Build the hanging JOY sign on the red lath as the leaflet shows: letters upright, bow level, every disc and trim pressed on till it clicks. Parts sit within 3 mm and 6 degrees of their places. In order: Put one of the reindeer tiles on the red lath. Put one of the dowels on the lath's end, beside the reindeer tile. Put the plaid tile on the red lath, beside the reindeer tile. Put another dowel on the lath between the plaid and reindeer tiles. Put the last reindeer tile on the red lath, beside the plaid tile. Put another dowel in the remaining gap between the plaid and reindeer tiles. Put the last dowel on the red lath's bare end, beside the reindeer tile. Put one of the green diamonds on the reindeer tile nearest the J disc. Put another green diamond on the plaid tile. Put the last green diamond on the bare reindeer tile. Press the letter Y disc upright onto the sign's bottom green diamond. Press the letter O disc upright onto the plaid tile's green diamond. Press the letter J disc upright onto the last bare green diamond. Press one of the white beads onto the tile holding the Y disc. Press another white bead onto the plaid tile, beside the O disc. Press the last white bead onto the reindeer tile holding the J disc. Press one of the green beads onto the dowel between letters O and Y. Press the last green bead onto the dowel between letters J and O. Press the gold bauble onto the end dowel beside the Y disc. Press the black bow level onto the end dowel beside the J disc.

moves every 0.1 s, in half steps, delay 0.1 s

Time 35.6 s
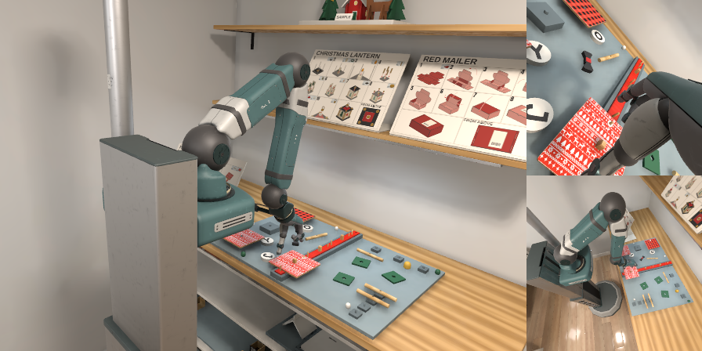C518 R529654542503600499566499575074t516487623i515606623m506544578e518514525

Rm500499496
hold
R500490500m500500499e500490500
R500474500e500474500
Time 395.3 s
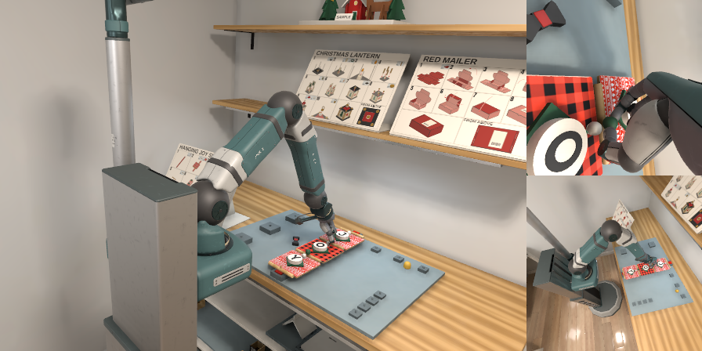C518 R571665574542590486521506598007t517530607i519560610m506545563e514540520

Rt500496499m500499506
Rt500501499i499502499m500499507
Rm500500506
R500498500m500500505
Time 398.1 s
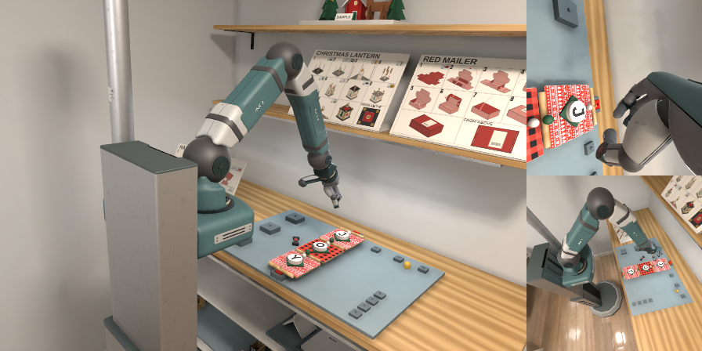C518 R571629574542590485521506598010t517529606i517565608m506543574e512506517

R500456500e500456500
R500458500e500456500
R500460500e502458501
R500466500e504462505
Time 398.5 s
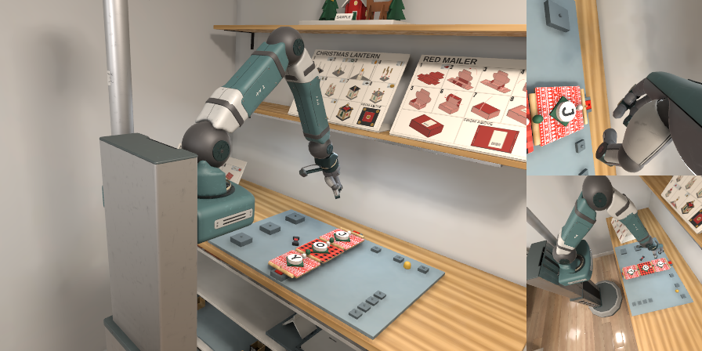C518 R571620574542590485521506598010t517529606i517565608m506543574e512497517

R500478500e504474505
hold
hold
hold
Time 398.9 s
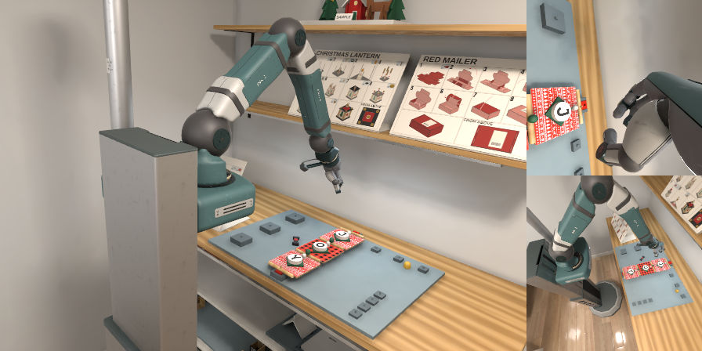C518 R571618574542590485521506598010t517529606i517565608m506543574e512494518

hold
hold
R541492483500508500500t500493502i499507500
R583490465500516500500
R605496454500520500500t500494501
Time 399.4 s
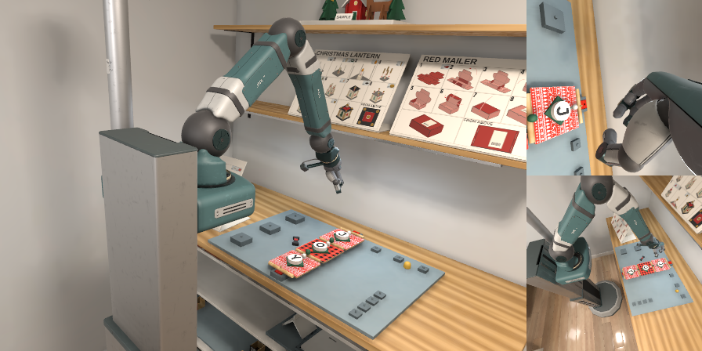C518 R576617572541590484525506597015t517526607i517568608m506543574e515495516

R606506452500520500500t500498499
R605516454500518500500
R603524454500518500500
R601532453501516498500
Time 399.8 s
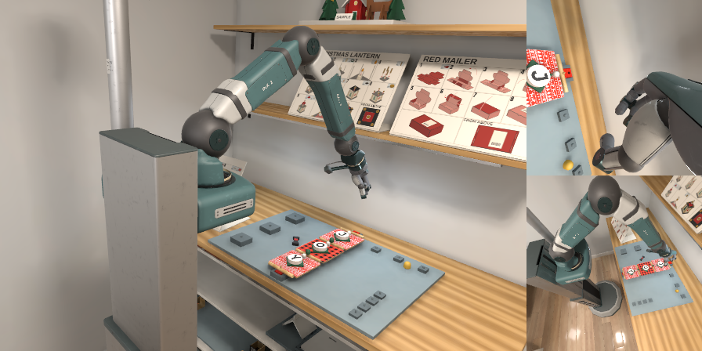C518 R598619563538590478538506592020t517523607i517572608m506543574e525502513

R601538453501516498500
R597548456501514498500
R592556459501514498500
R582570462500512500500
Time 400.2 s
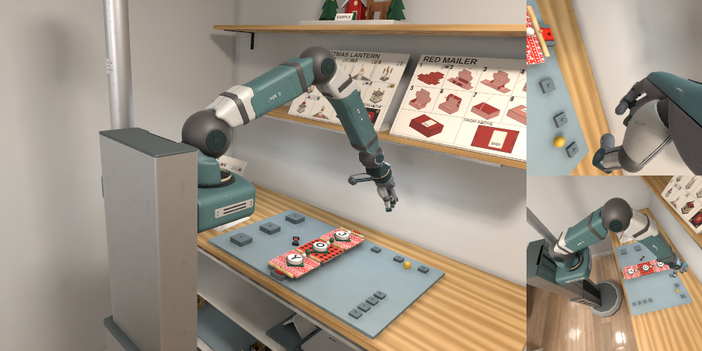C518 R618627554535590474548506587020t517523607i517572608m506543574e536516510

R575580467500510500500
R561592472500508497500
R549598478500506497500
R532606486
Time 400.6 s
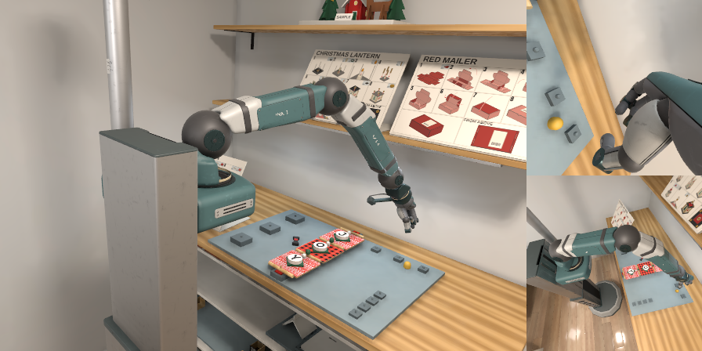C518 R632645547533590472554506584020t517523607i517572608m506543574e544537508

R519604491
R507570497
R502526501501500498500
R499502502
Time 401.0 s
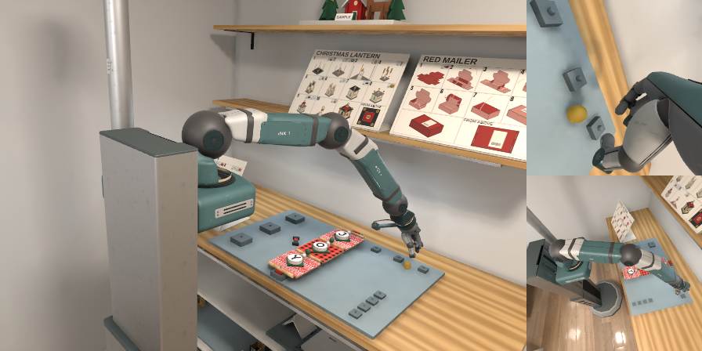C518 R636661545533590471555507583020t517523607i517572608m506543574e546552508

hold
R498504503
R489522509501498498500
R478542514500496500500
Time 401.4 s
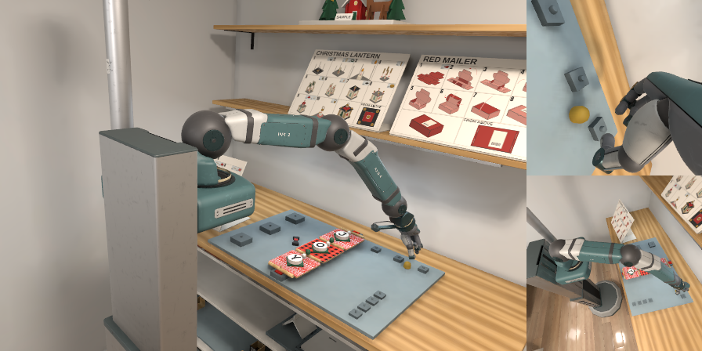C518 R636662546533590471555506583020t517523607i517572608m506543574e545553508

R480544511
R493534507
R499528502
R500526500
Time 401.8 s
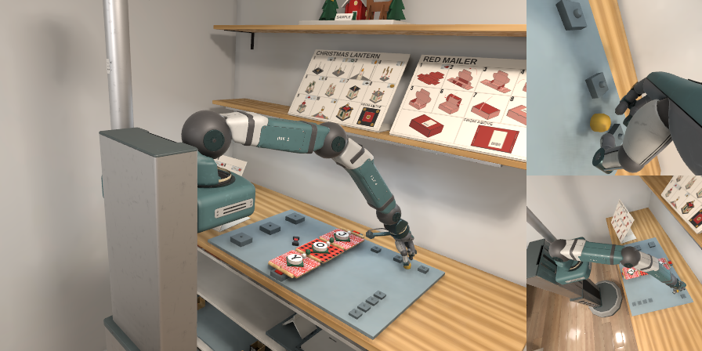C518 R633670547534590472554506584020t517523607i517572608m506543574e544560509

hold
R497506500
hold
R500500500
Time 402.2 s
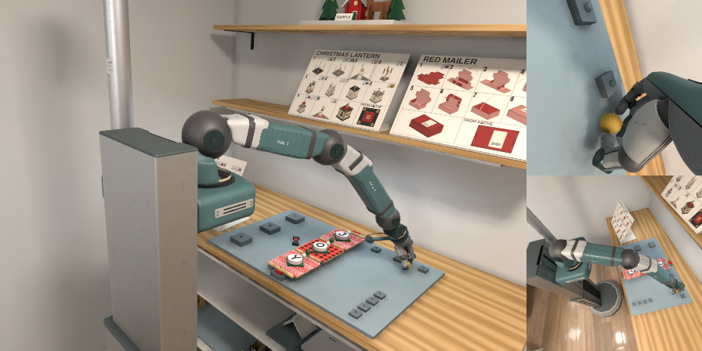C518 R633673547534590472554506584020t517523607i517572608m506543574e544562509

hold
Rt501505500i501495500
hold
R503500500t500504500i501495500
Ri501495500
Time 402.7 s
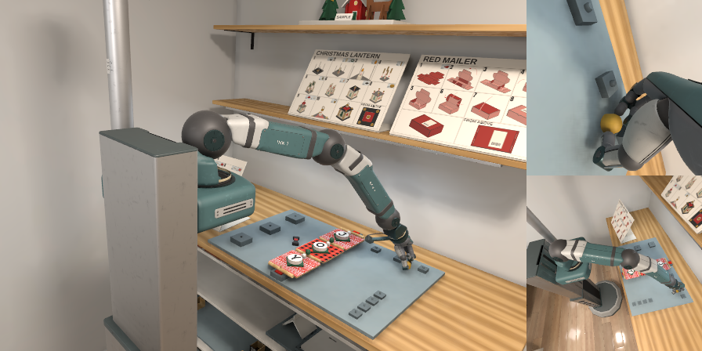C518 R633673547534590472554506584014t518527607i517567608m506543574e544562509

Ri500495500
Rt500502500
Rt501503500i500499500
Rt500500499i500498499
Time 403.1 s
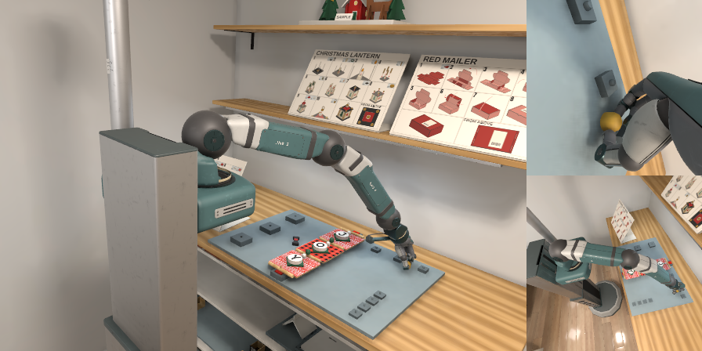C518 R633673547534590472554506584010t517528607i518563608m506543574e544563509

Rt500500499m500500497
Rt500501499i501496499
Rm500500497
Rt500502499m500500497
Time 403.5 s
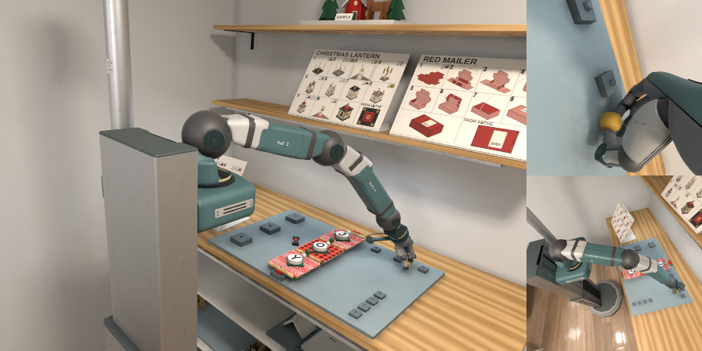C518 R633673547534590472554506584010t518528606i518562608m506543571e544563509

hold
hold
R500492500i500497498m500500499
R500482500
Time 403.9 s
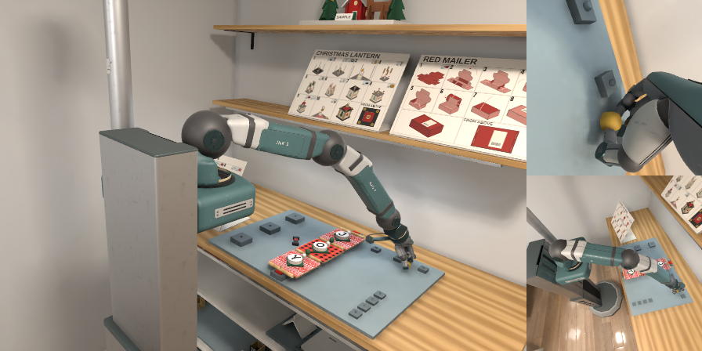C518 R633673547534590472554506584009t518529606i518562608m506543569e544562509

R500468500m500501499
R490460498m500501499
R452454491500498500500t500502499m500500499
R411456481500496500500i501496499m500500499
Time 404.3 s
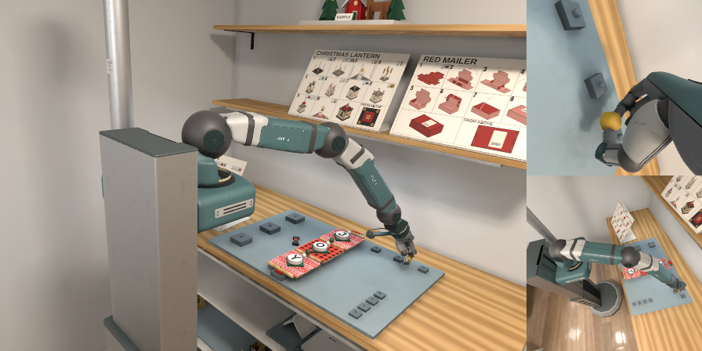C518 R632666547534590472554506584009t518529606i518562608m506544567e545550509

R383462475500496500500m500500499
R377474473500496500500i501495498m500500498
R376484472499494502500t500502499
R376490472499494502500m500501498
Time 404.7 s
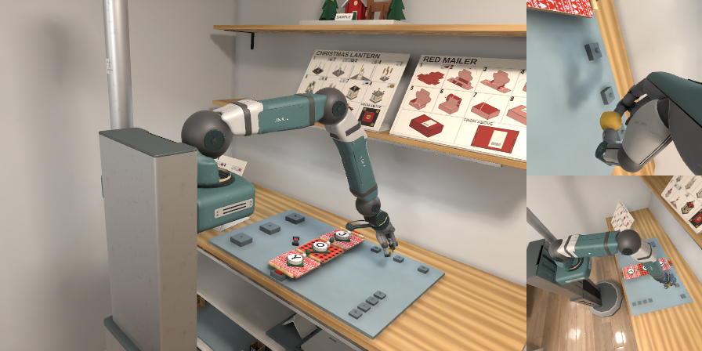C518 R608659542536590474551505586009t518530606i518562608m506544566e541529511

R375492473499492502500m500501498
R373494472499492502500
R373496472499492502500
R373496472499490502500
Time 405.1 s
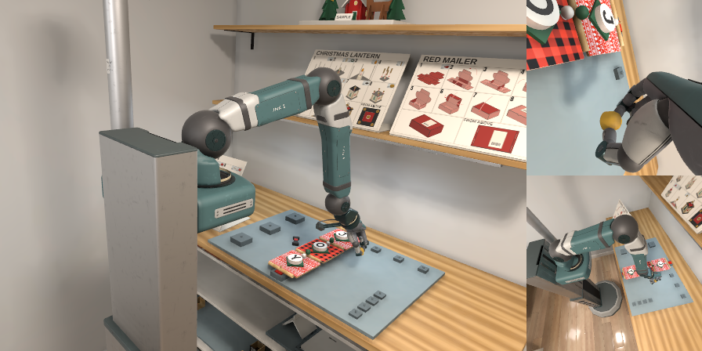C518 R582657537537590476546505589009t518530606i518562608m506545564e536520514

R375498473499490502500
R375500473499488502500
R373502475500486500500
R373504475500484500500
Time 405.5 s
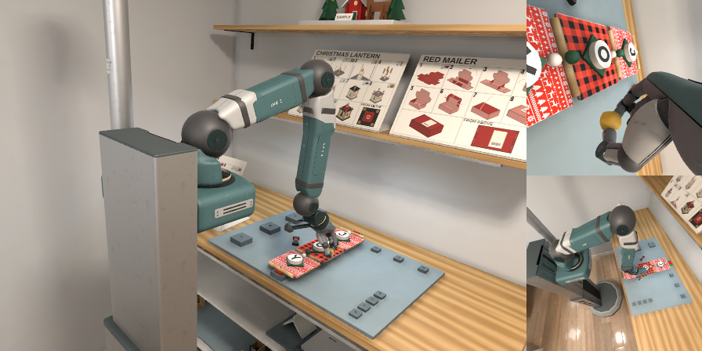C518 R556657532539590478539506592009t518530606i518562608m506545564e532518519

R373506472499484502500
R377508473499482502500
R396518478500482500500
R418526484500484500500
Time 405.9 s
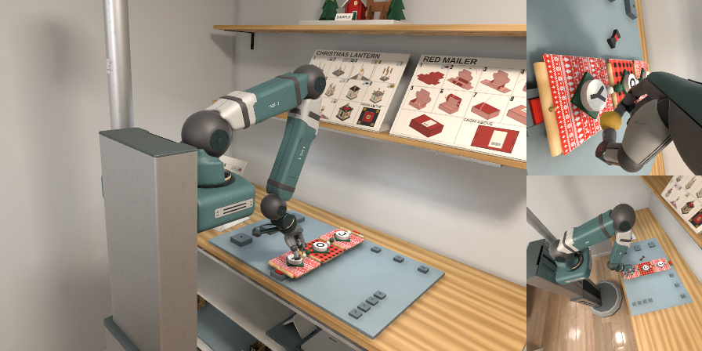C518 R531658526541590483527506596009t518530606i518562608m506545564e528526528

R452522491
hold
hold
hold
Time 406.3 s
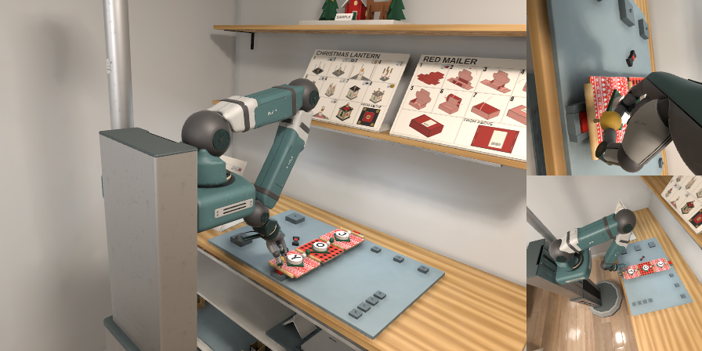C518 R523661525542590485522506597009t518530606i518562608m506545564e526531532

hold
hold
R502500501500500500500
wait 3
R498502499
R500504497
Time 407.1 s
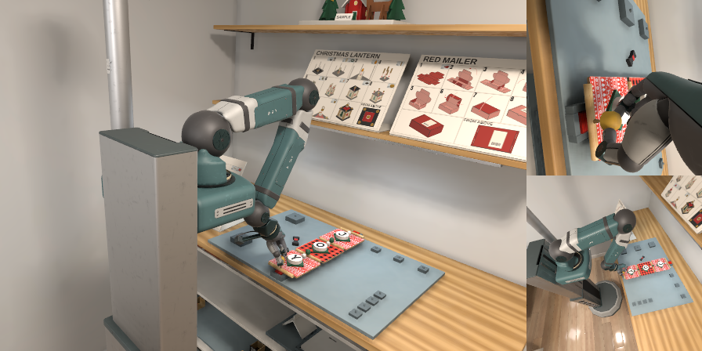C518 R523661525542590485522506597009t518530606i518562608m506545564e526532532

R501506498
R500506500
R500508500
R500510500
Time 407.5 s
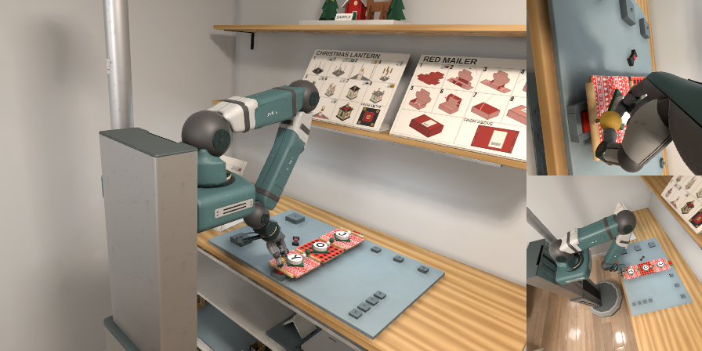C518 R523662525542590485522506597009t518530606i518562608m506545564e526533532

R500510500
R500510500
hold
hold
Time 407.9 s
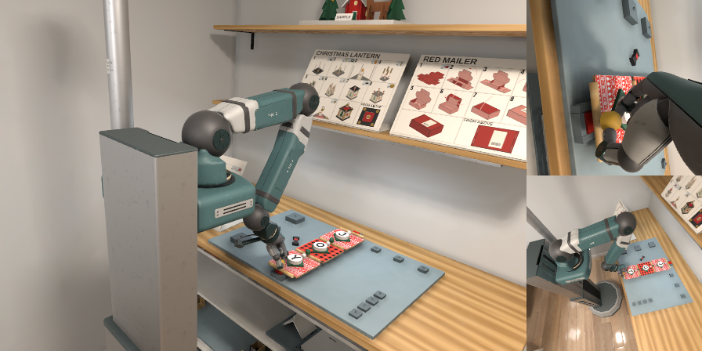C518 R523664525542590485522506597009t518530606i518562608m506545564e527535532

hold
hold
Rt498502499i501494497m500500499
R498500499
R498498496
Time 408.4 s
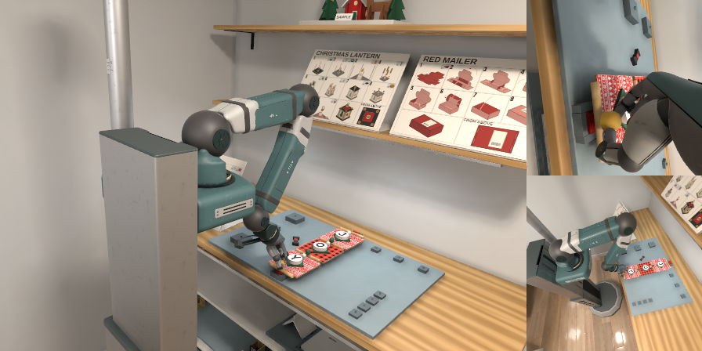C518 R523664525542590485522506597009t517530607i518562608m506545563e527535532

hold
hold
R498500499
hold
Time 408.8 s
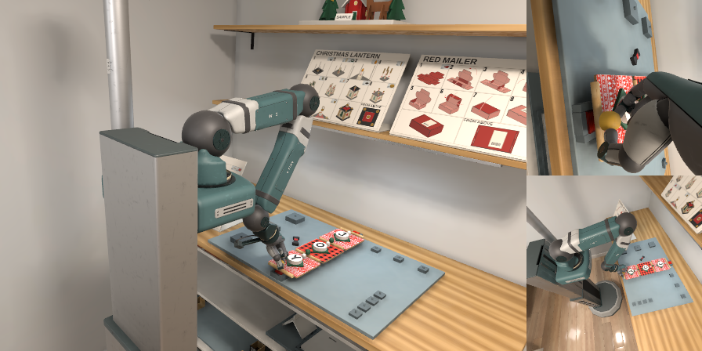C518 R523664524542590485522506597008t516531606i518563608m506545563e527535532

Rt501506497i502489494m500500502
Rt502513493i503483490
Rt503518491i504480487m500500501
Ri503479486m500500499
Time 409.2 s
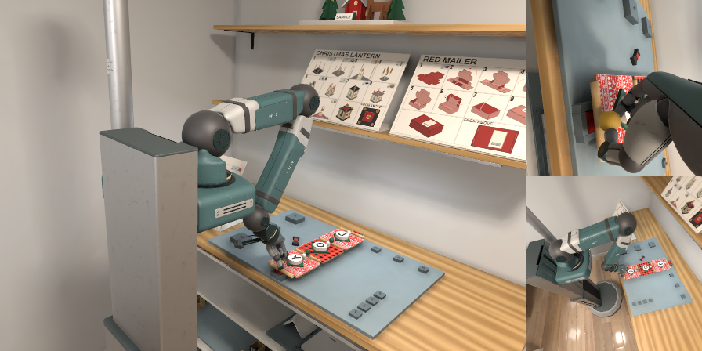C518 R523664525542590485522505597007t515531606i522562608m506545564e527535532

R495504497t504519490i500478486
R497510498t505519490
R498514496
R496516495i504480487
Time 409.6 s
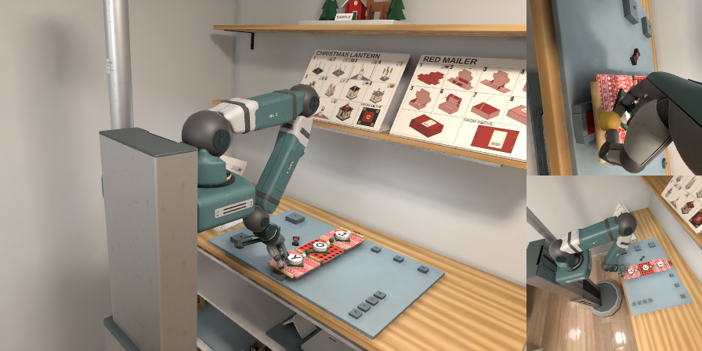C518 R523665525542590486522505597006t514532606i519561607m506545563e527536532

R495518497
R495516497
Rt506519490i504480489
hold
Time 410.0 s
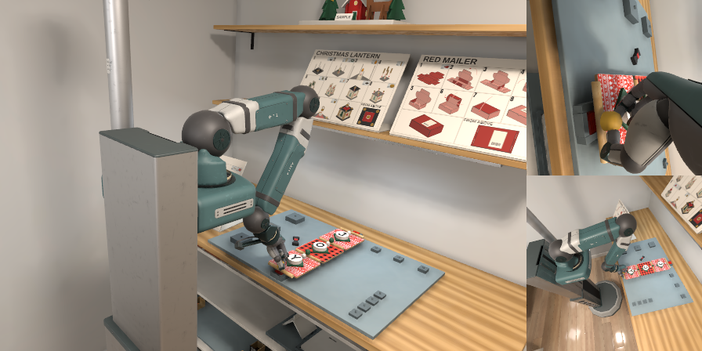C518 R523665525542590486522505597006t513532606i518561607m506545563e527536533

hold
hold
R496508495t504510495i502489495
R496500495t501500500i500499500
